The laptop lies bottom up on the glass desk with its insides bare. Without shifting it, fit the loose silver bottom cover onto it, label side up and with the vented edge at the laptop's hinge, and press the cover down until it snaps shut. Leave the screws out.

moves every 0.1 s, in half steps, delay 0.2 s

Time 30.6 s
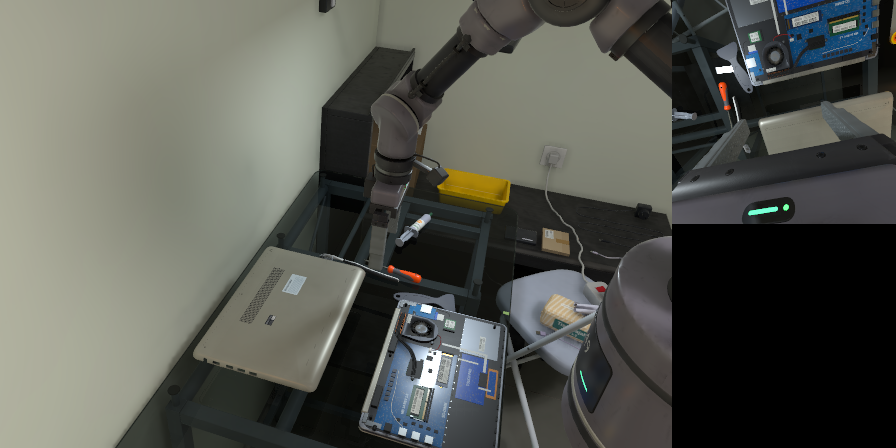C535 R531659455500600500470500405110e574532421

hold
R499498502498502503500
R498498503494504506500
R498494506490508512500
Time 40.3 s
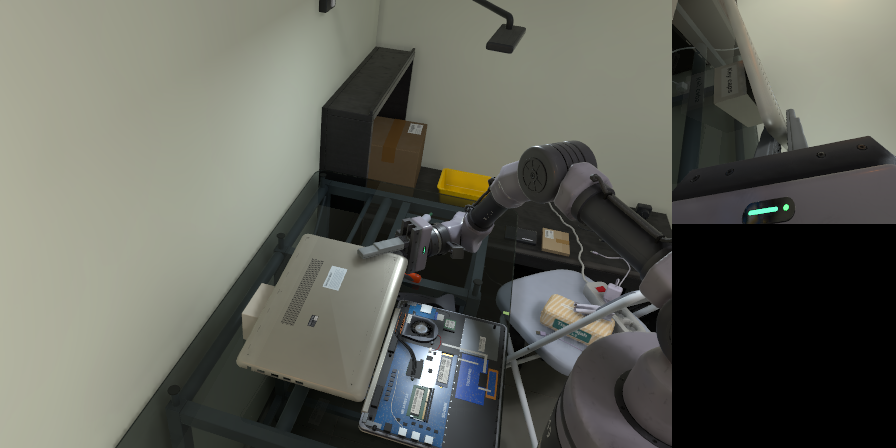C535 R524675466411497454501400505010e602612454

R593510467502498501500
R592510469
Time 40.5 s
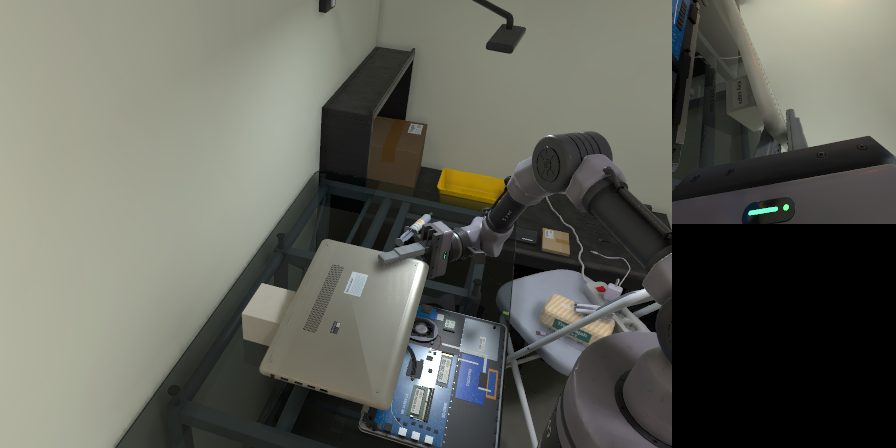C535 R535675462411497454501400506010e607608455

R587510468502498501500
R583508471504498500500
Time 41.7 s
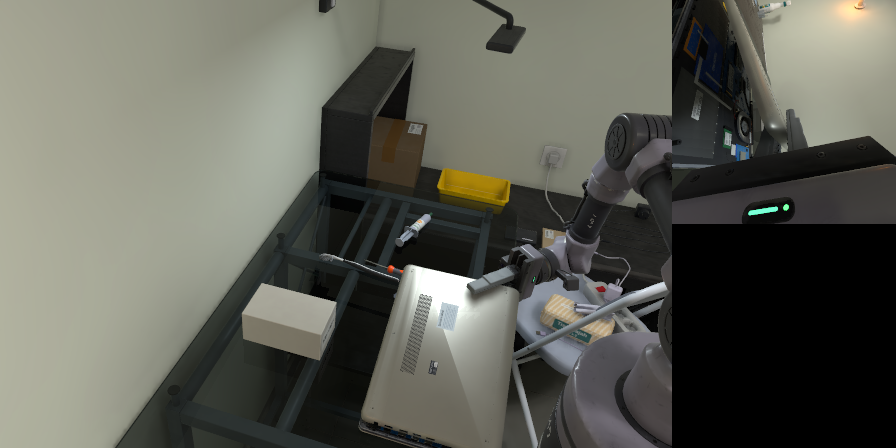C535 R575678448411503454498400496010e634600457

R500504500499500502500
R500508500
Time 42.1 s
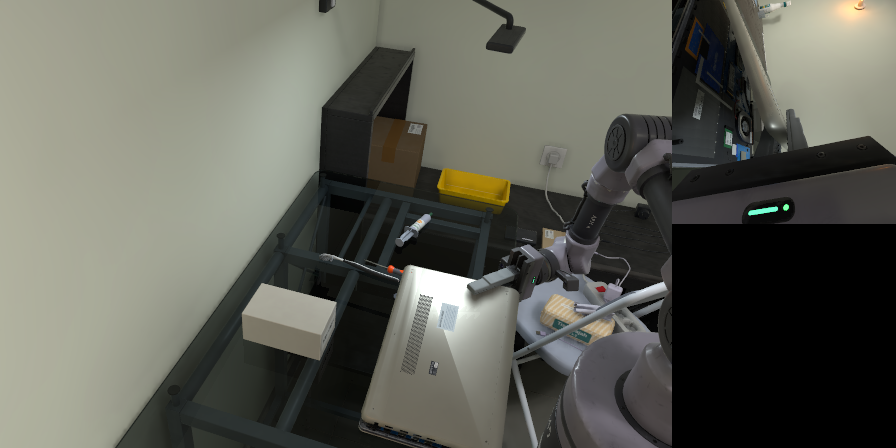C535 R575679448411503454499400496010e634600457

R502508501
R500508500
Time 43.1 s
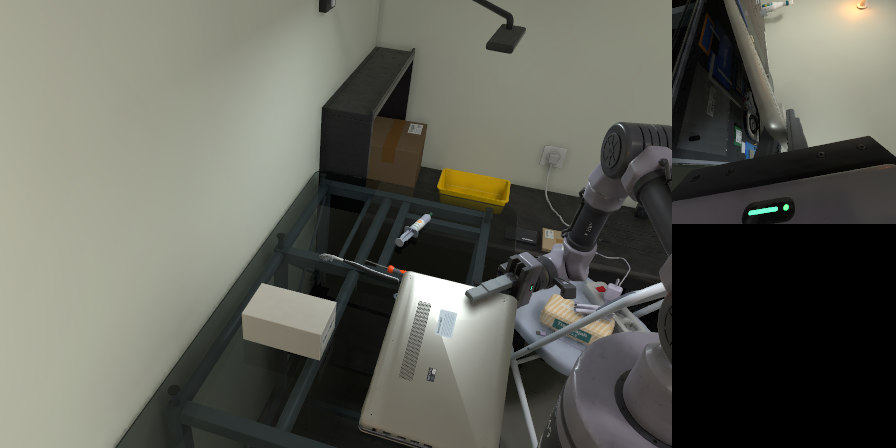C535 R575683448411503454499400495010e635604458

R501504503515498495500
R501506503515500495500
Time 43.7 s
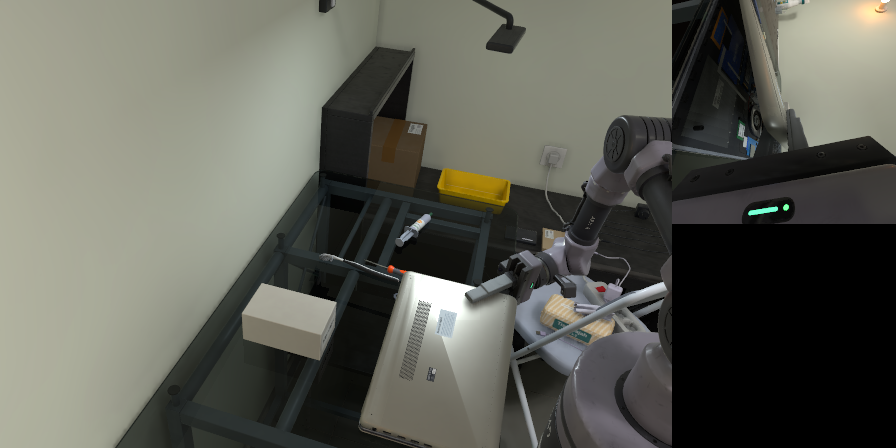C535 R575684449412512454495401484011e634600457

R501500503506500499540
R501500503506500499540
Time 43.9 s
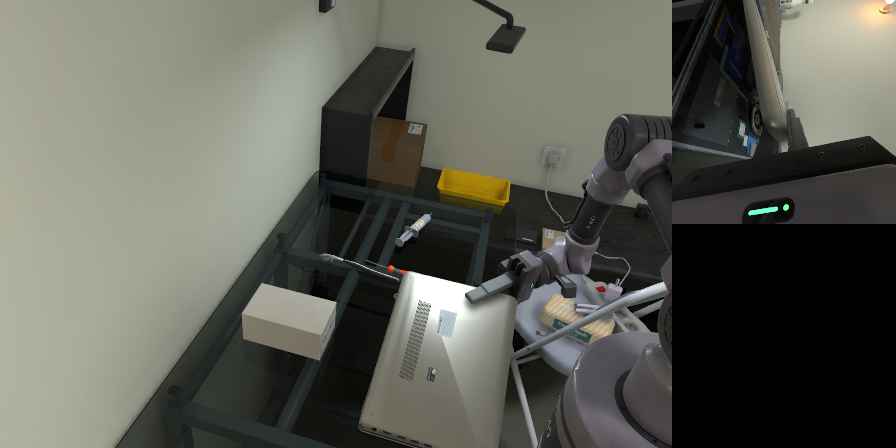C535 R575684449412512454495402483011e634600457

R502500501503500499540
R502500501503500499540
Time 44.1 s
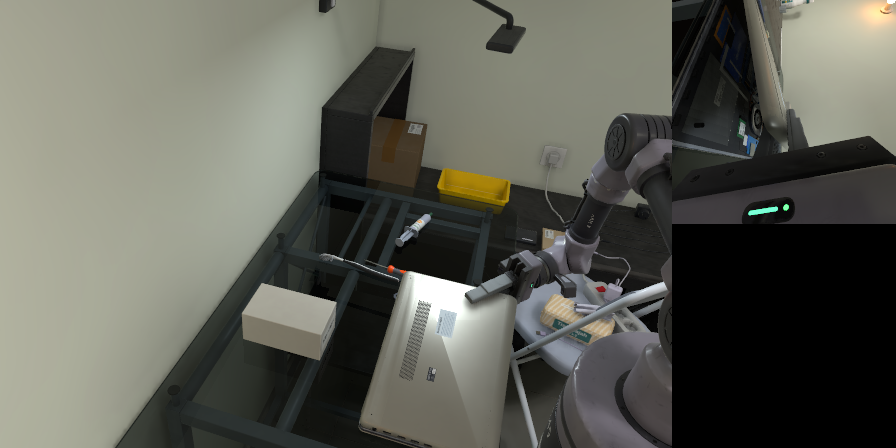C535 R575684449412513454495402482011e634600457

R500500500503500499540
R500500500500500500540
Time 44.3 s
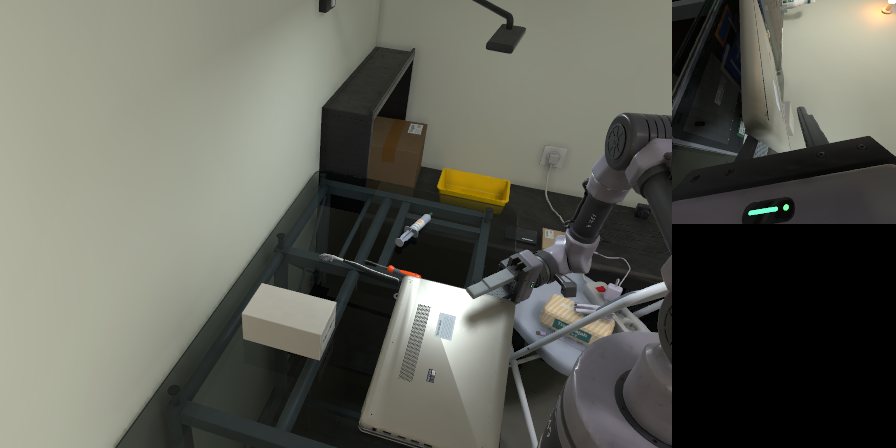C535 R575684449412513454495402481051e634599457

R500500500500500500540
R500500500500500500540
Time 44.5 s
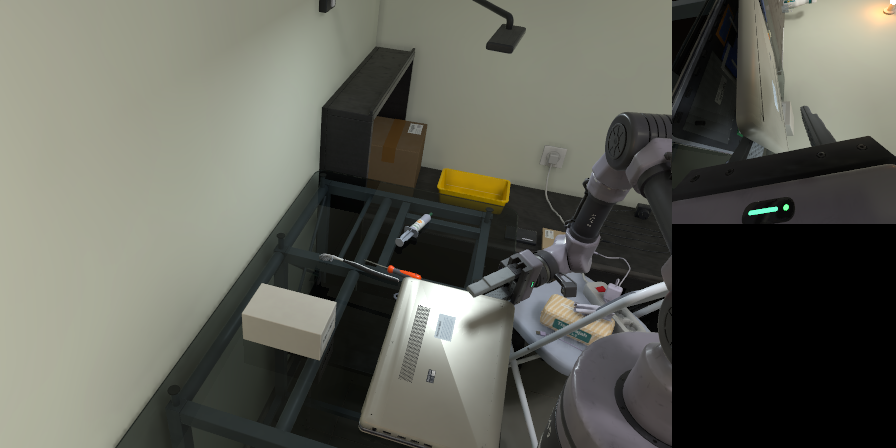C535 R575685449412513455495402481057e634599457

R500500500500500500520
hold
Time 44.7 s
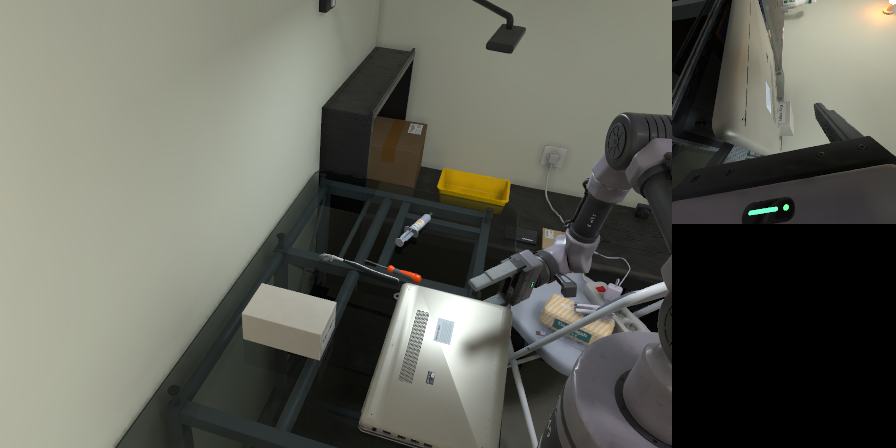C535 R575685449412513454495402481101e634599457

hold
hold
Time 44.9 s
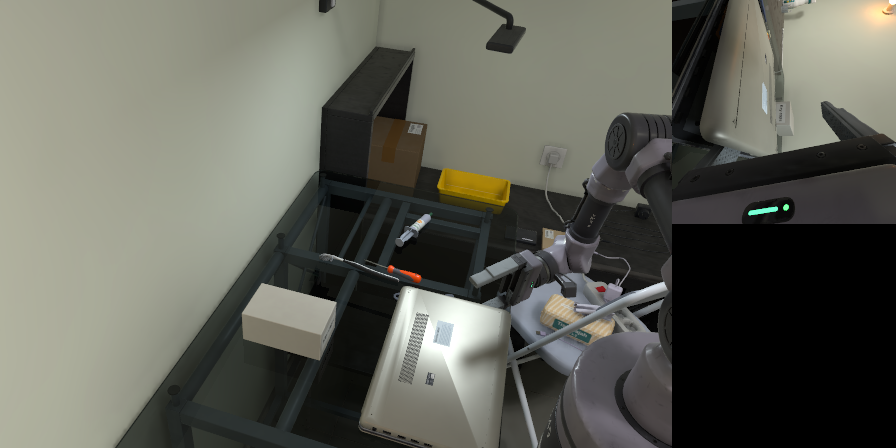C535 R575685449412513454495402481110e634599457

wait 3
R501498503497500501500
R501498506493500500500
R504500512490500501500
R506500520491502503500
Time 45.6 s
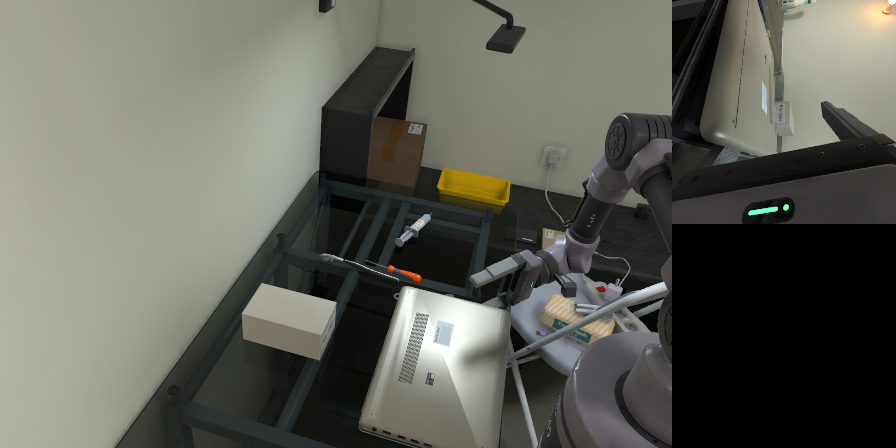C535 R575684449412512454495402483110e634600457

R508500524491502503500
R509502523492500502500
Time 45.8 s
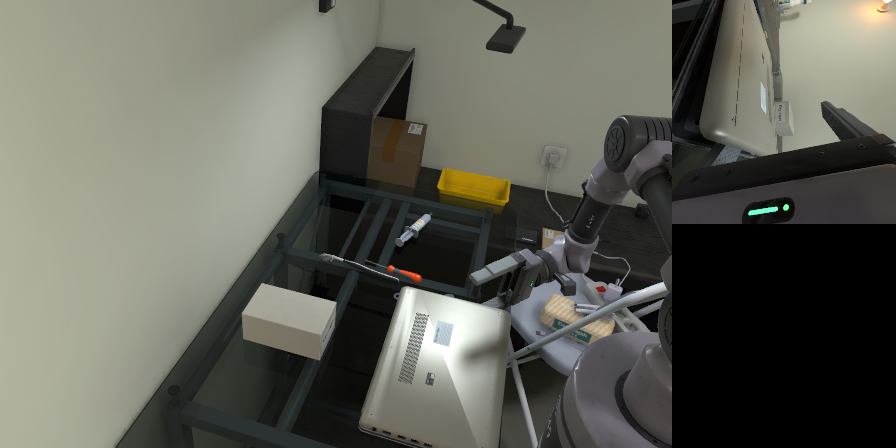C535 R576684451412510454496401487110e635603458

R508504522494500501500
R506504520
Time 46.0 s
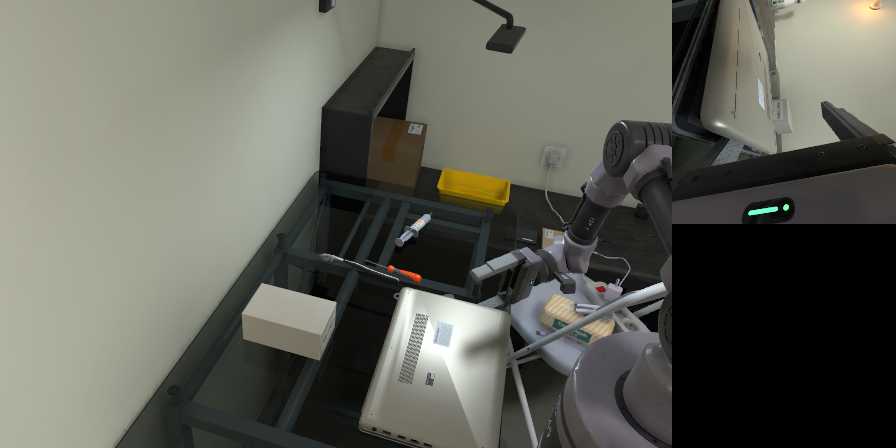C535 R576684453412508454497401490110e635604458

R504504519
R505506518
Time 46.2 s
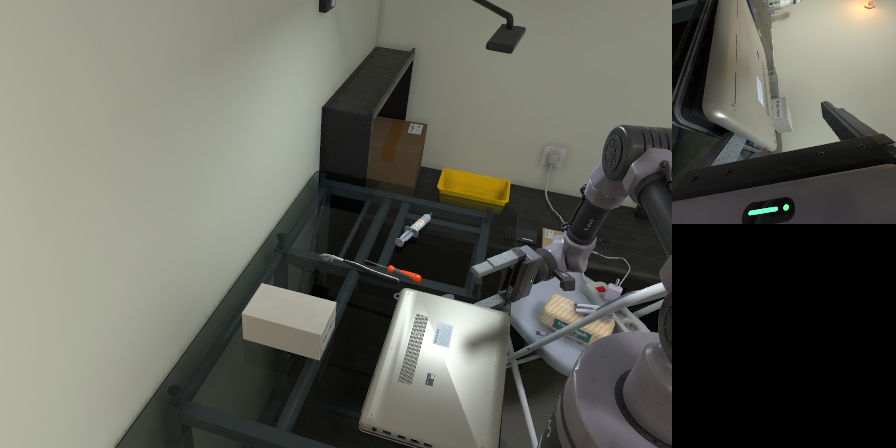C535 R577685456412506454497400492110e636607459

R505506518
R505506515
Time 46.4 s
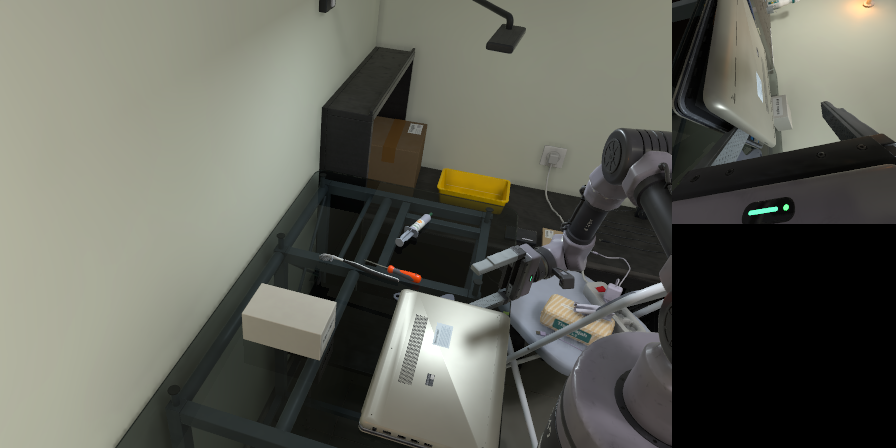C535 R578685458412506454497400492110e637608459

R503504514
R504502512
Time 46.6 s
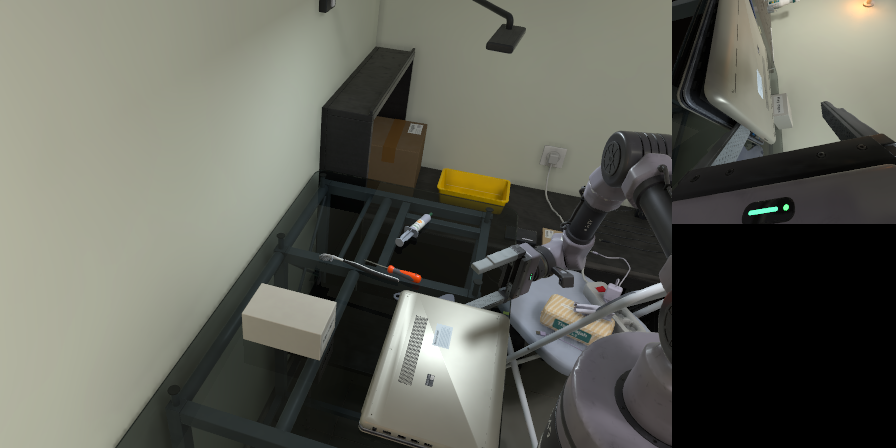C535 R578686459412506454497400492110e637609459

R503502509
R503502507
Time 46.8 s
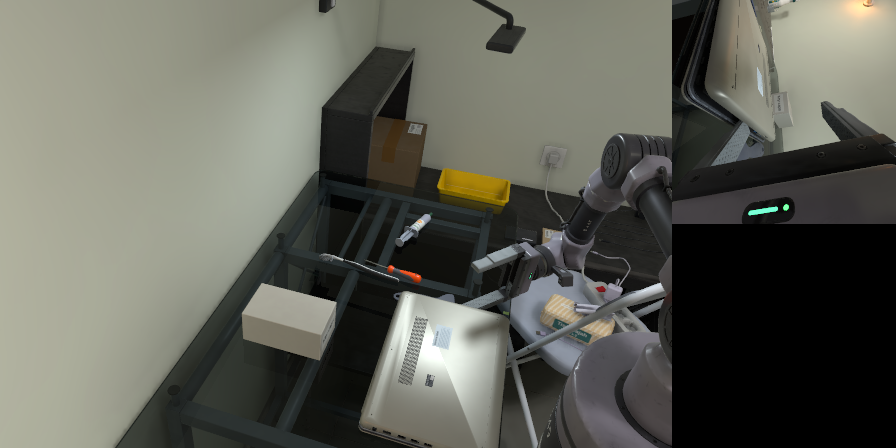C535 R579686461412506454497400492110e637610459

R501500506
R503500507
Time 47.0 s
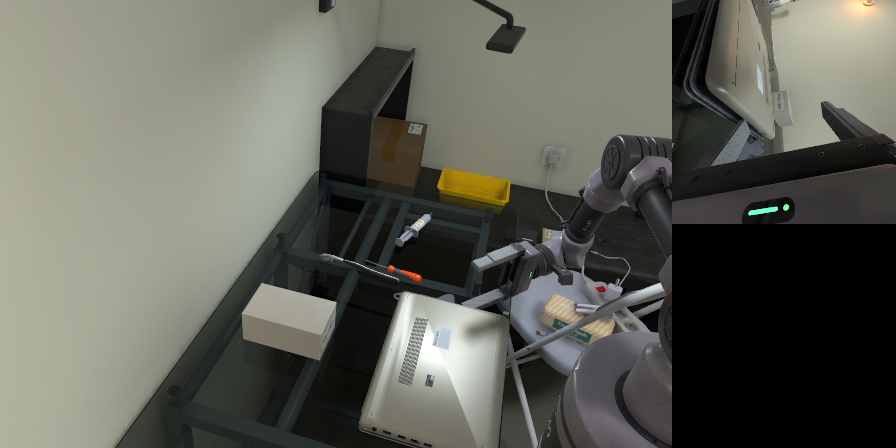C535 R579687462412506454497400492110e637611459

R503498509
R504496512
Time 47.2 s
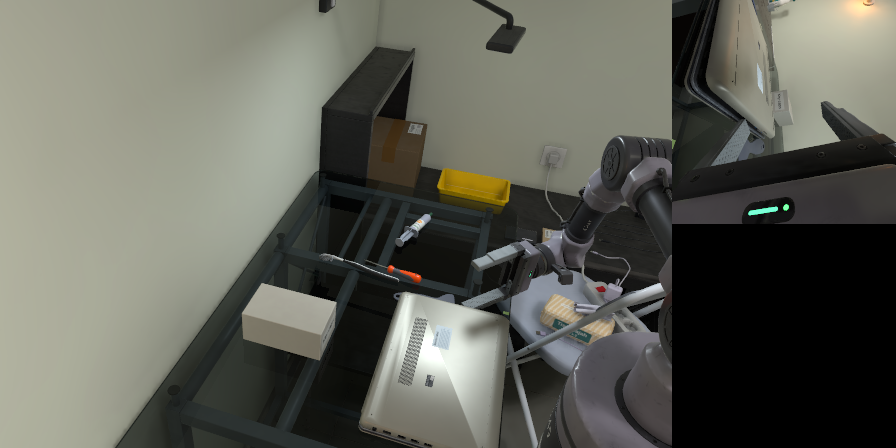C535 R579687463412506454497400492110e637611459

R502488511496500502500
R498478506491500503500
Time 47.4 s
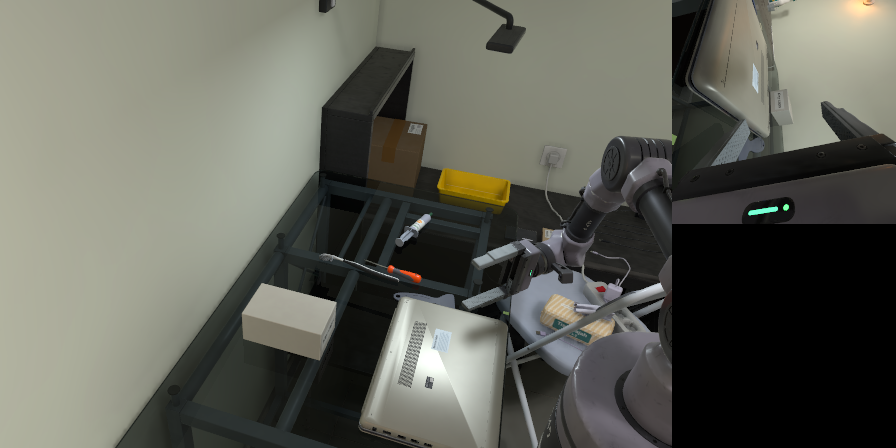C535 R579687464412506454497400492110e637611459

R485468493488500504500
R469464478487500506500
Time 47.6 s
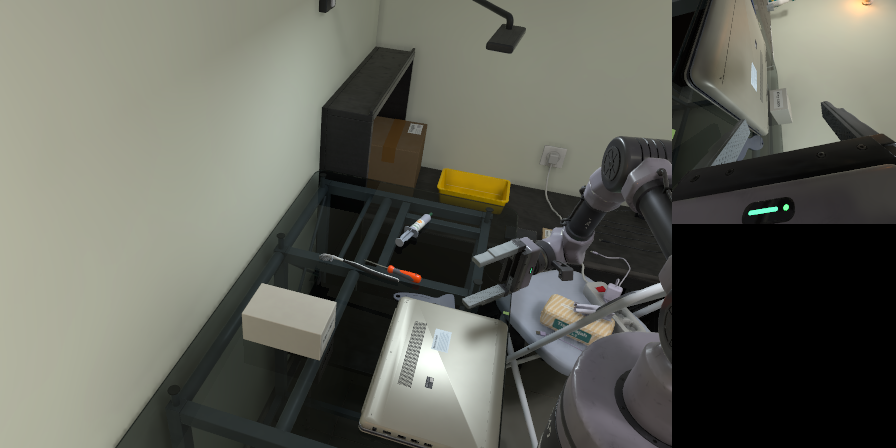C535 R580685465412505454498400493110e638611459

R443476456491500503500
R420488439498500499500
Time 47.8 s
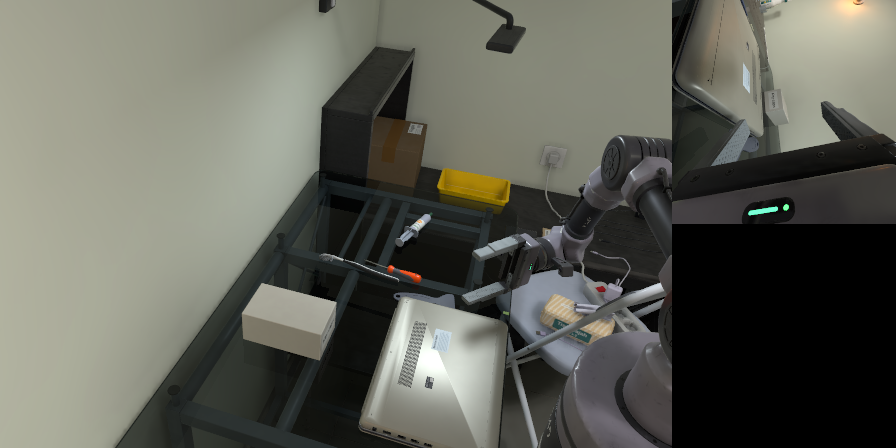C535 R579682464412502453499400498110e637610459

R412496426510494492500
R413500425521490483500
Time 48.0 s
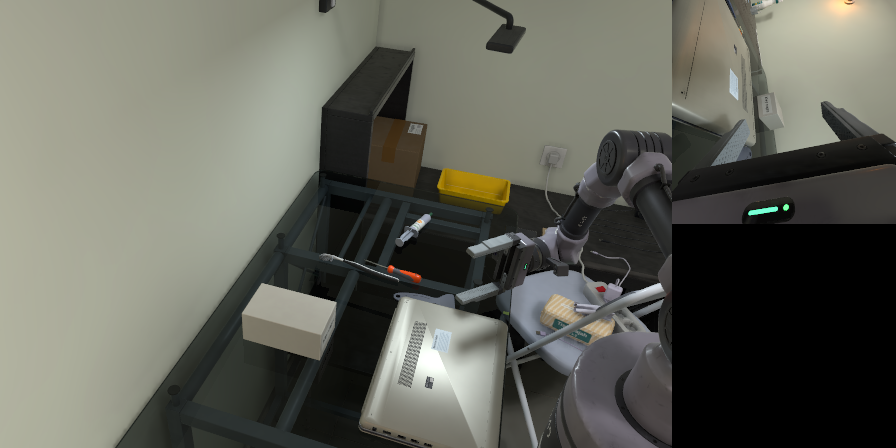C535 R570679458411499454500400502110e629605458

R421504430531484475500
R433508438539480468500
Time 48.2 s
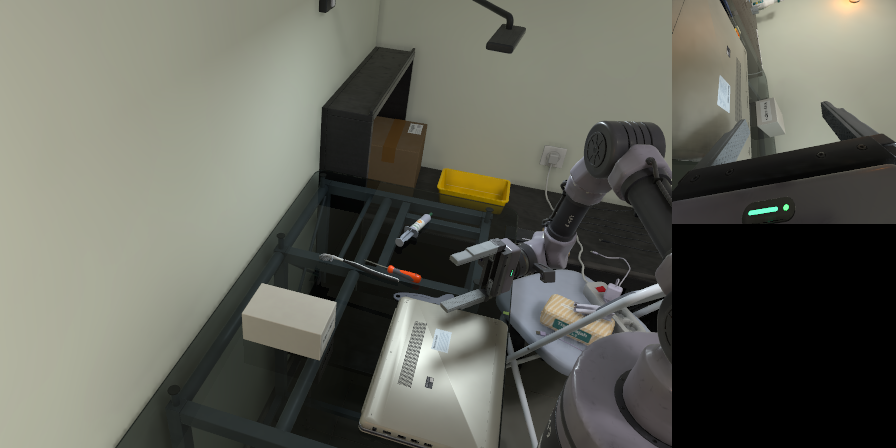C535 R561679450413505451496400497110e621598456

R444510450542480465500
R453512458542480465500
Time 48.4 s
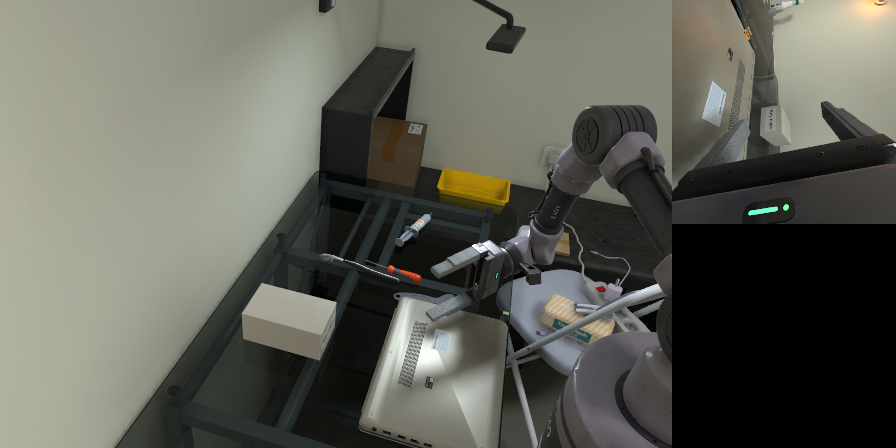C535 R554679444416515449489401488110e617593453

R461514465542478465500
R468516472542480465500
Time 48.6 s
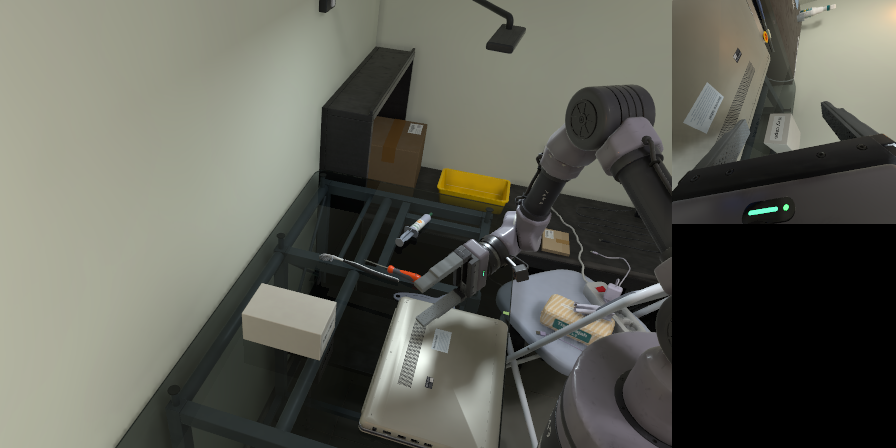C535 R547680437425538446476408468110e606579443

R475516477541480467500
R480518480541480467500
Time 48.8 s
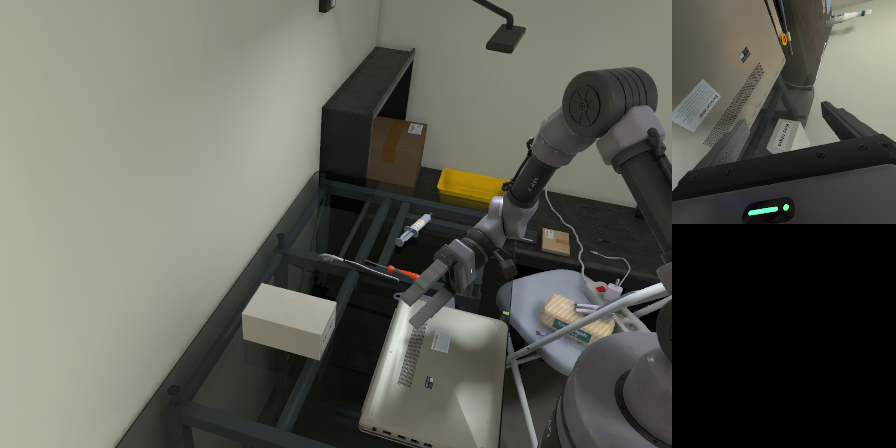C535 R543682434433551447470415456110e603575439

R485520483542480465500
R486520489542480465500
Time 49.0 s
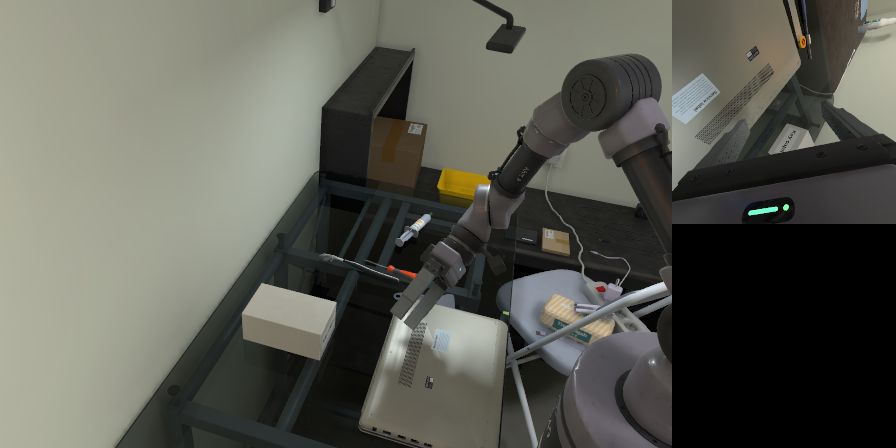C535 R541683432444567452464427441110e599568431

R490522493542480465500
R495524497541480467500
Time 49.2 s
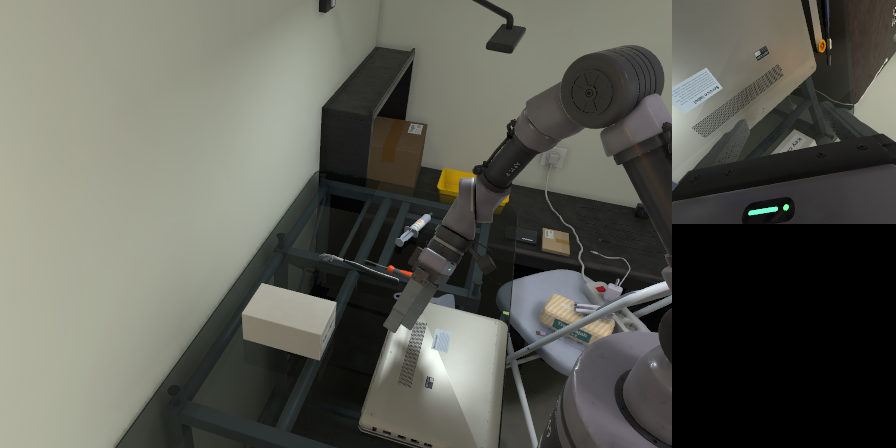C535 R539686429460583462461447425110e593563420

R500522500541480467500
R502524504538480467500
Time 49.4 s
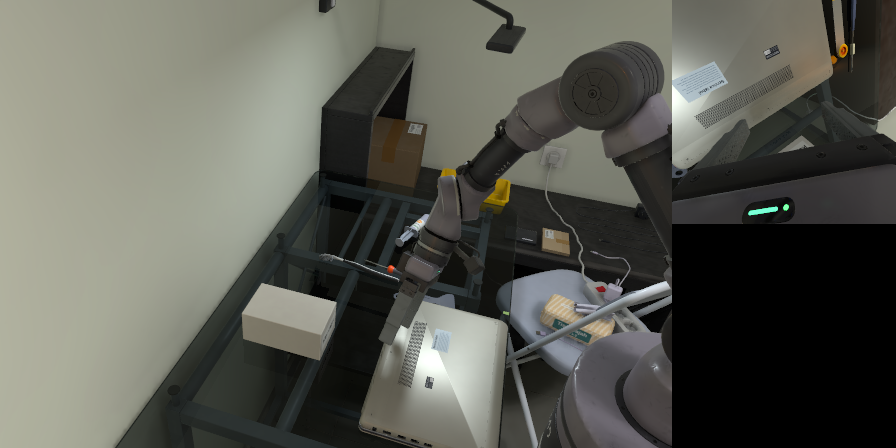C535 R538688429471591470461460417110e590562416

R501530506532484473500
R502536504525488480500
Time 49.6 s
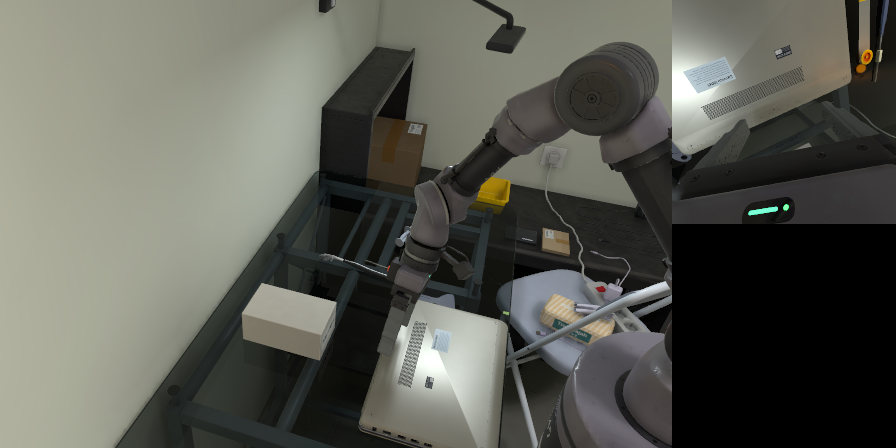C535 R538691429484597482463477410110e586561411

R503532502515494488500
R502526501
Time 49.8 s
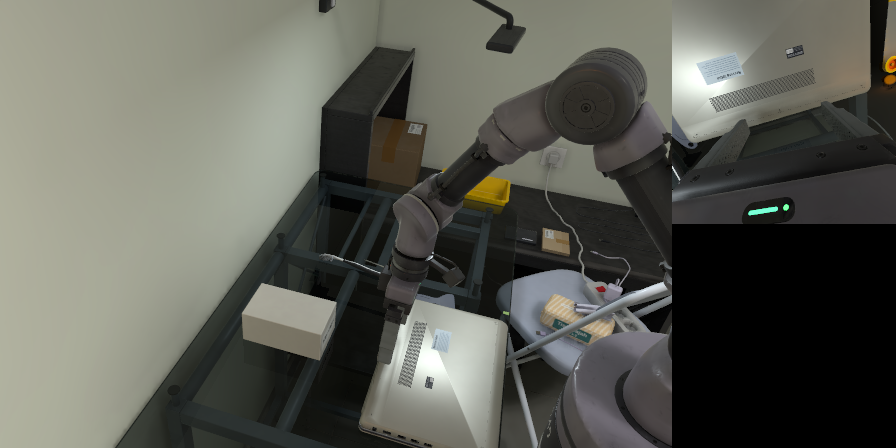C535 R538694429495600494468492406110e582562407

R502514501
hold
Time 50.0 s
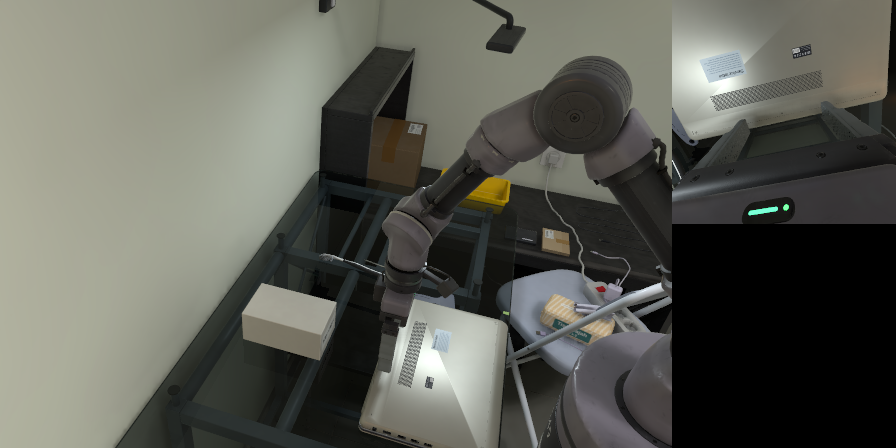C535 R538697429499600500470499404110e578565406

hold
hold
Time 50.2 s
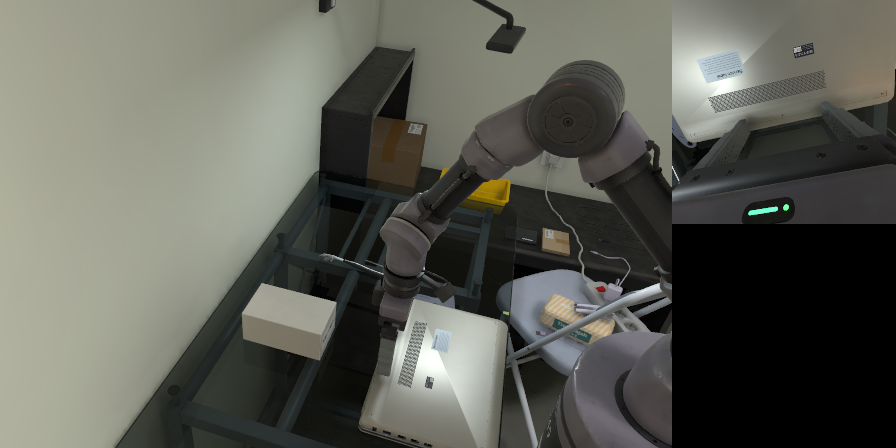C535 R538699430500600500470500405110e577566406

R500502500
R500506500
R500508500
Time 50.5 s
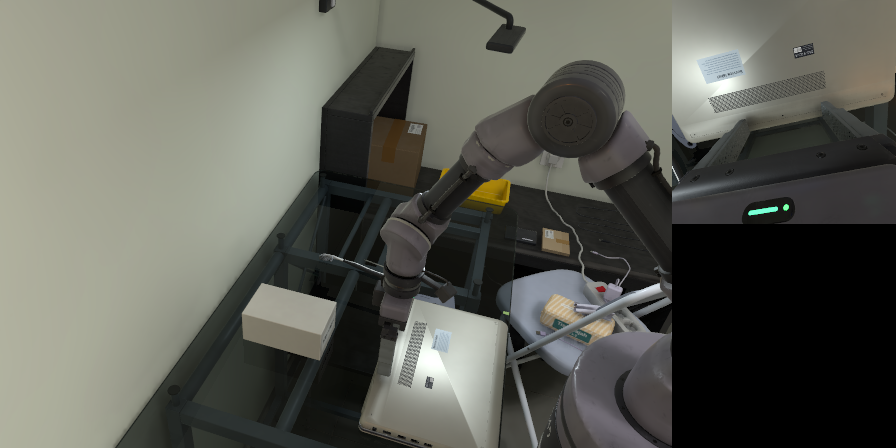C535 R538699430500600500470500405110e577566406

R500510500
R500510500
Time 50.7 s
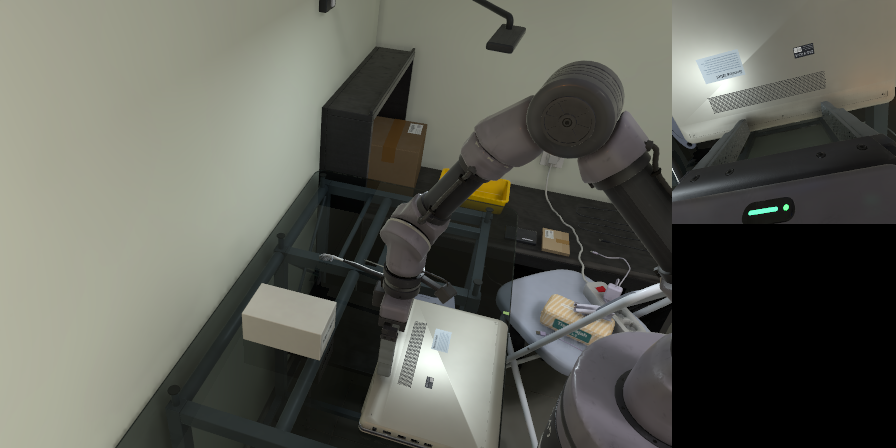C535 R538700430500600500470500405110e577566406

R500512500
R503512499
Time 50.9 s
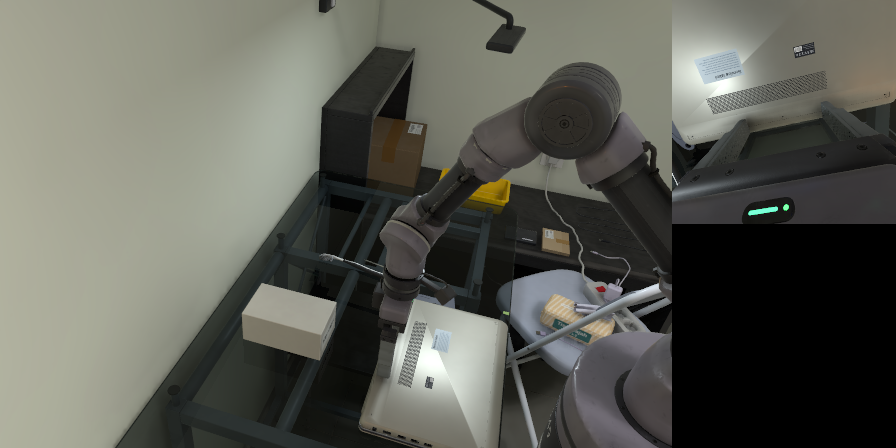C535 R538701430500600500470500405110e577567407

hold
hold
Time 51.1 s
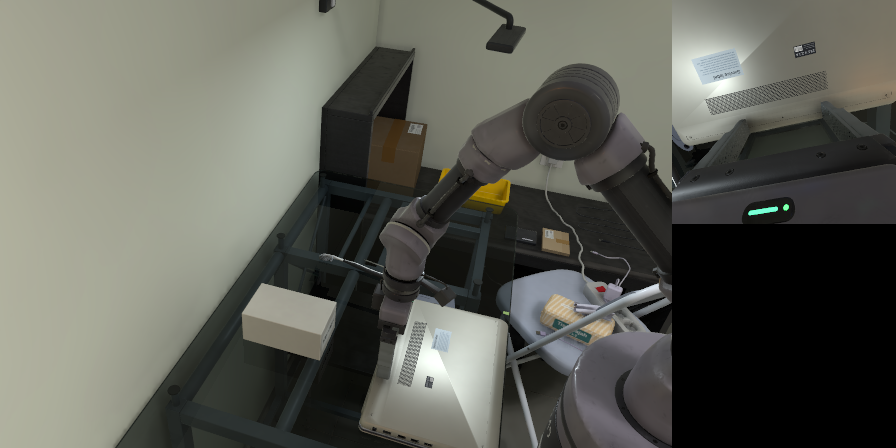C535 R538701429500600500470500405110e576567407

R503512502
hold
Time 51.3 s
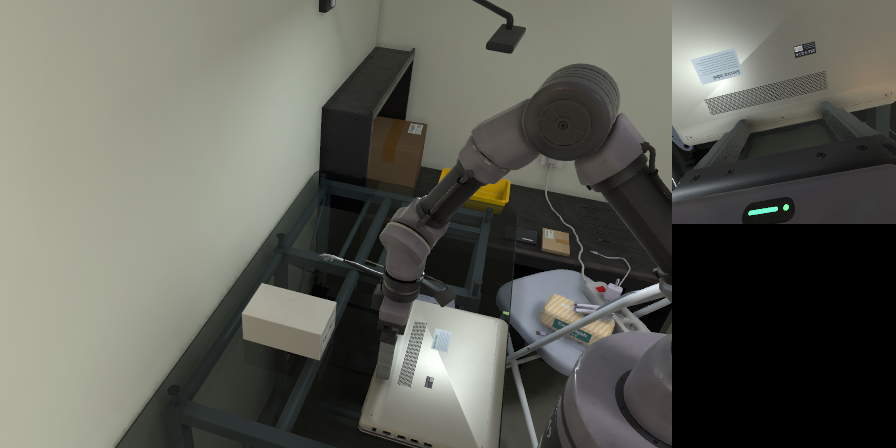C535 R538701429499600500470500405110e576567407

hold
R503502502
R506492502
R522482495
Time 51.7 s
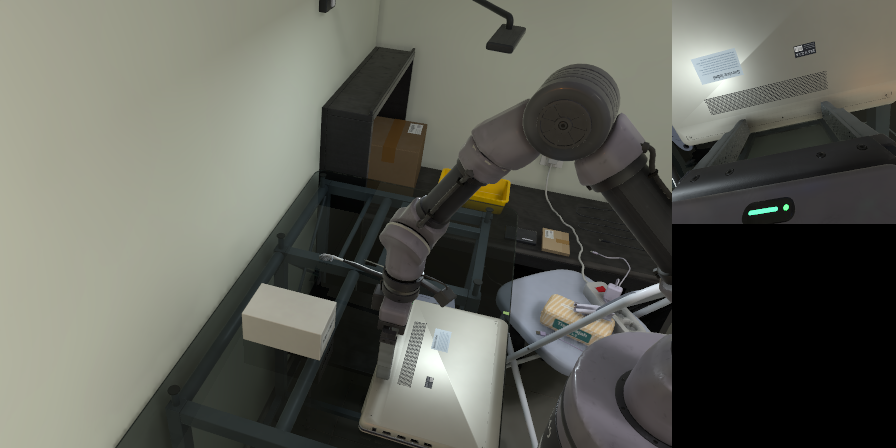C535 R538701429500600500470500405110e577567407

R540478486
R564486479
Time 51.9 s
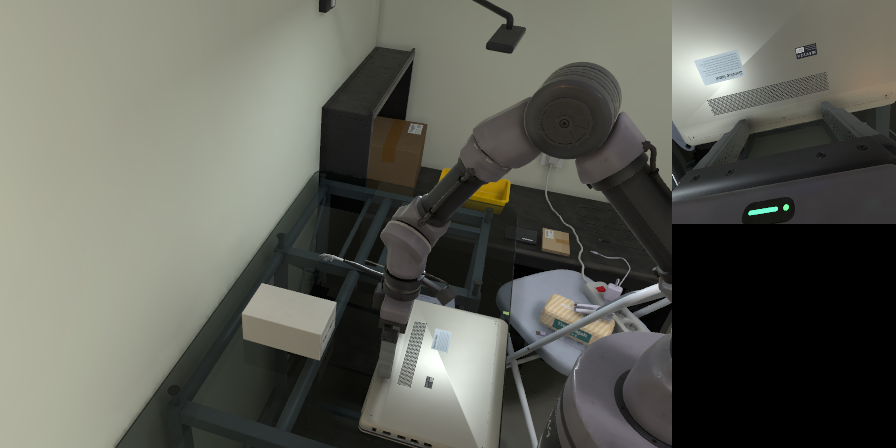C535 R539700429500600500470500405110e577566407

R577496476
R572506477
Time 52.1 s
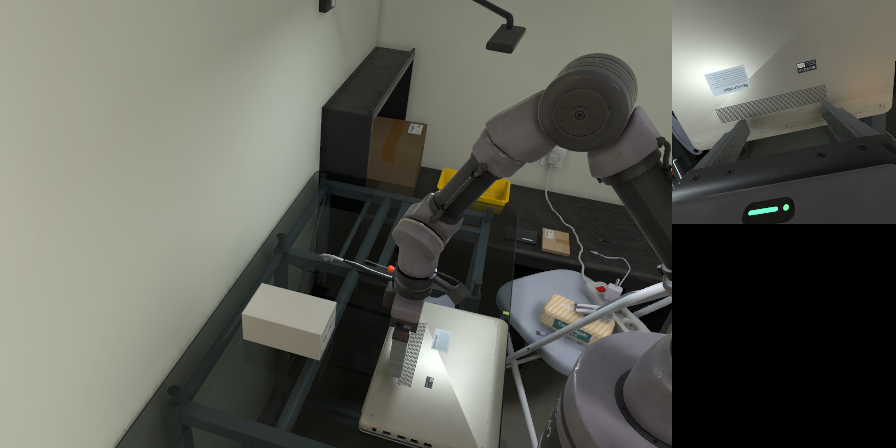C535 R544698428499600500470500404110e580563406

R557514482
R530518491
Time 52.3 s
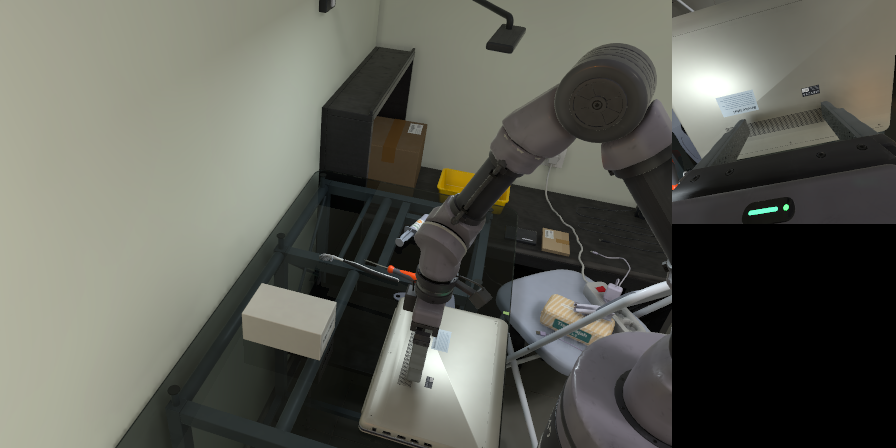C535 R553698425499600500470500405110e584560405

R509518497
R501516498
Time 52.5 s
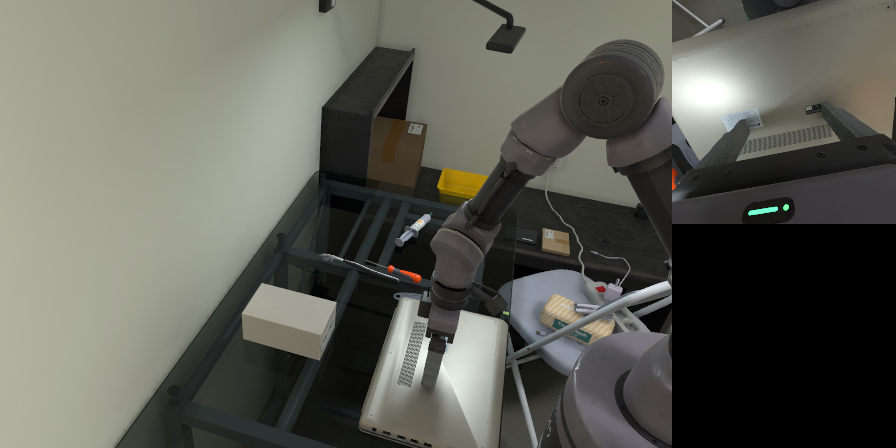C535 R558699423499600500470500405110e586559405

R500512500
R500512500
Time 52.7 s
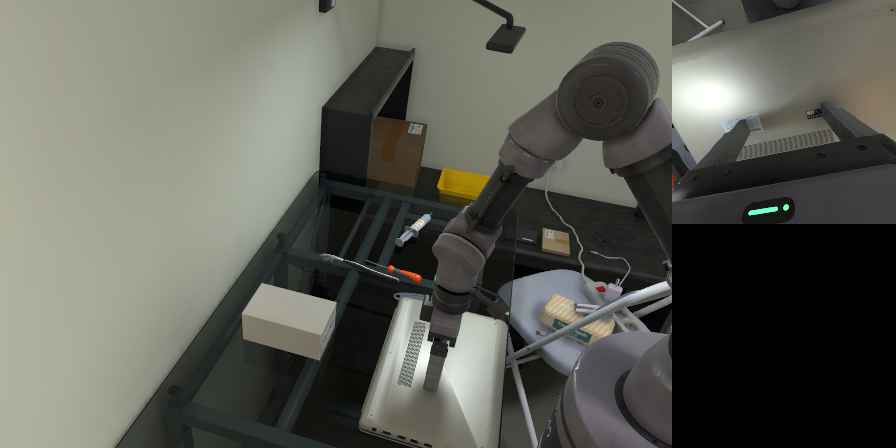C535 R558701423500600500470500405110e585559406

hold
hold
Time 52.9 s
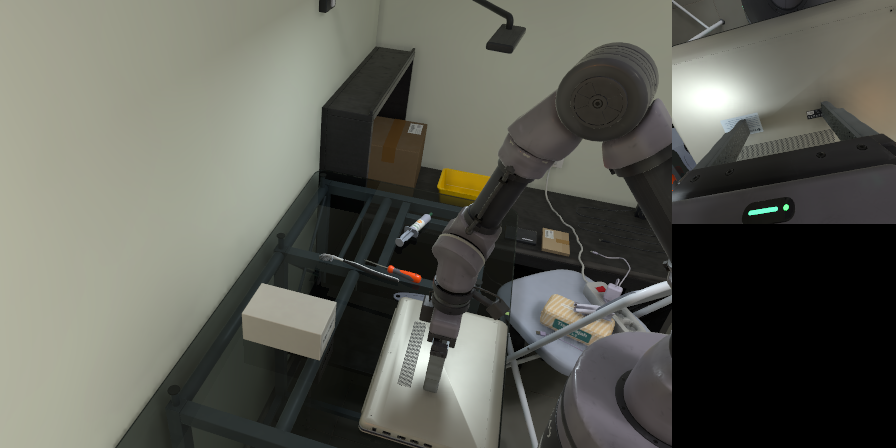C535 R558701423500600500470500405110e584560406

R500500500
R500486500
R497460501
R494436501
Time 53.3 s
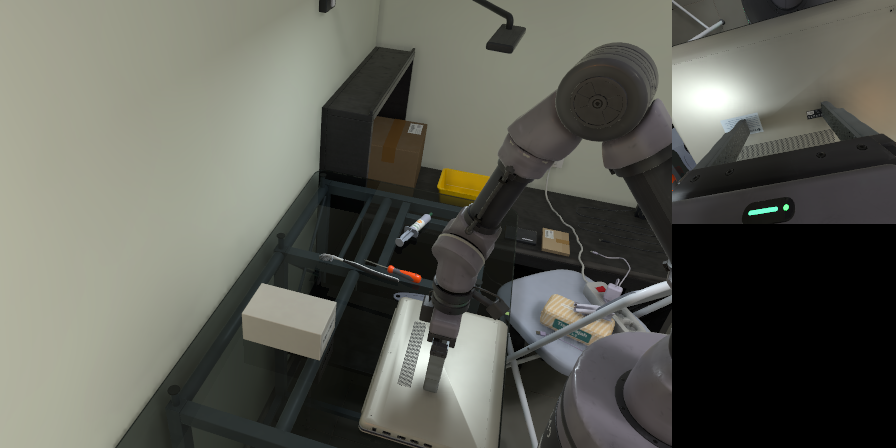C535 R558701423500600500470500405110e585560406

R488418504
R478406508
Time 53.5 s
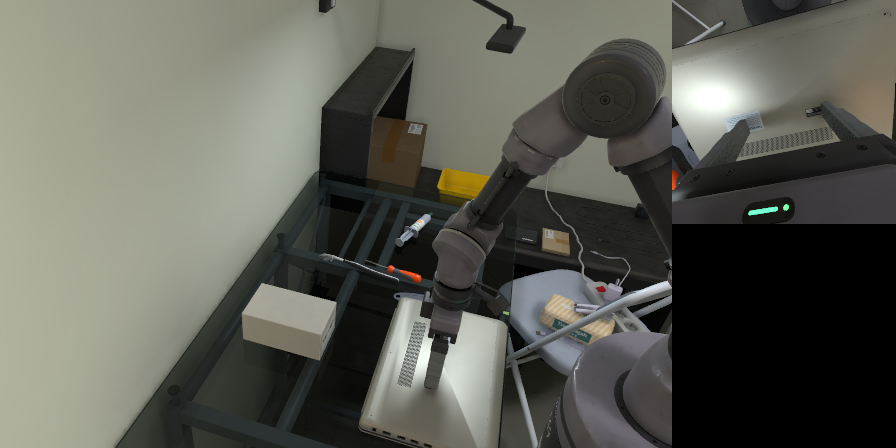C535 R558697423500600500470500405110e587557404

R471410508
R470424509
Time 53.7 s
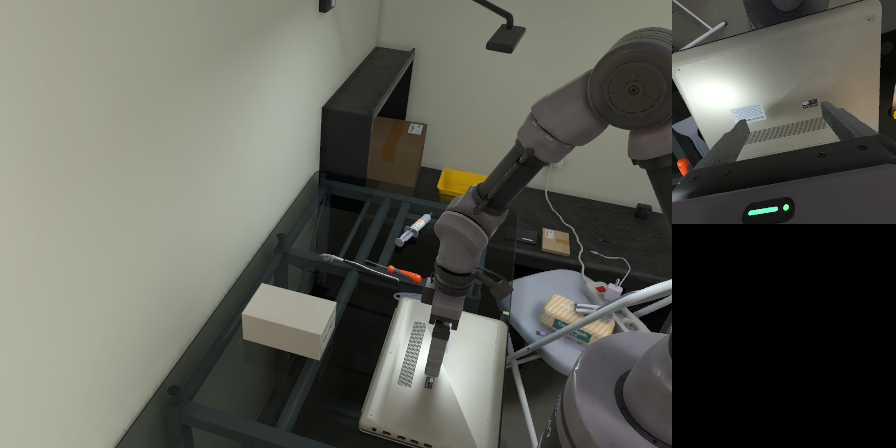C535 R557688424499600500470500405110e592552400

R477450509
R487472506
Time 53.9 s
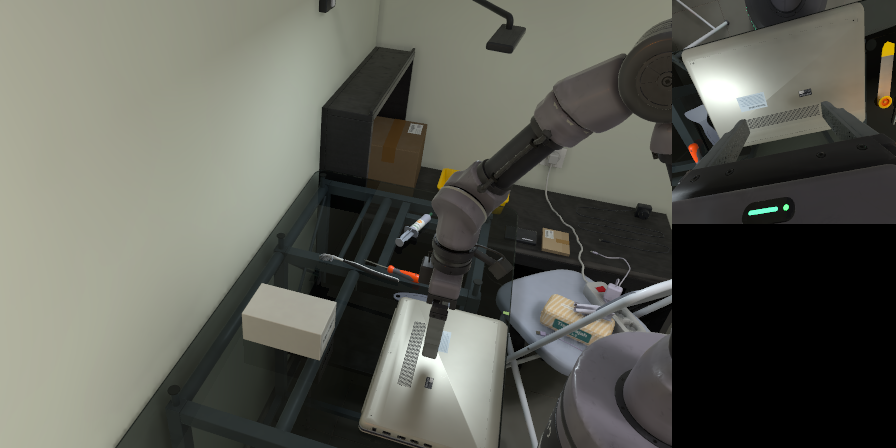C535 R554678424499600500470500405110e597549397

R492488502
hold
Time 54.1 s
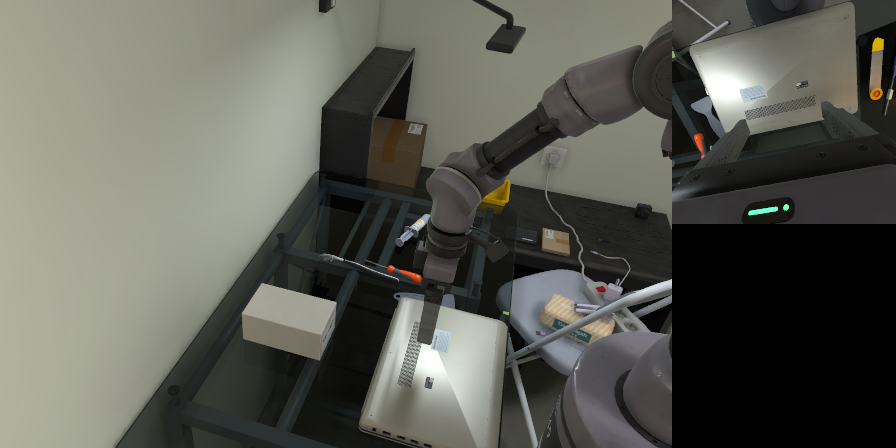C535 R552672425500600500470500405110e599548395

hold
hold
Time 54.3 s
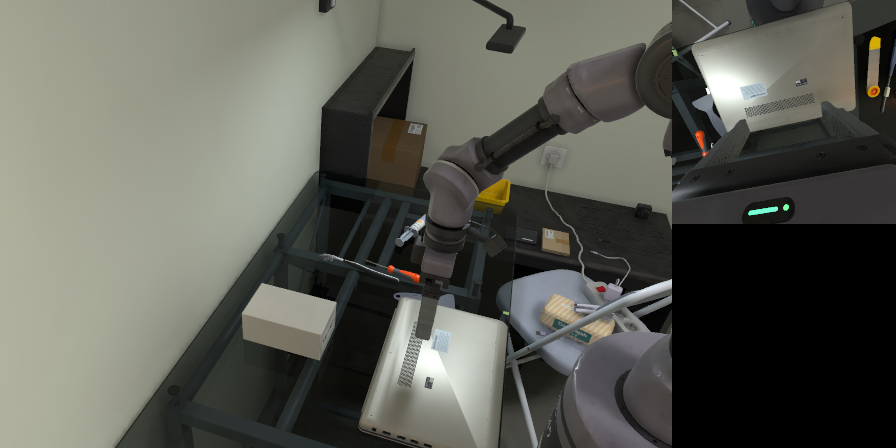C535 R551671426500600500470500405110e599547395

hold
hold
